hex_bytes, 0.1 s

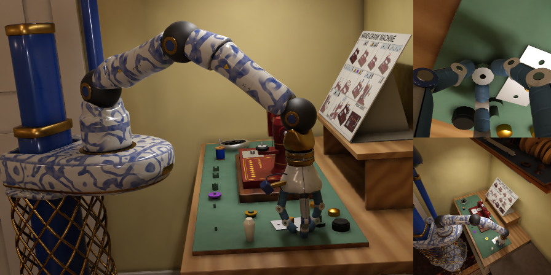R 178 455 1005, 0 100 0, 2 0 100, 23, tips 0 -18 147, 17 10 147, -17 10 147. Base. Camera 482, -2 23 97, 100 7 0

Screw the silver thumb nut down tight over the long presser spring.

800800800800800800F1880081F7FB800800800800800800800800800
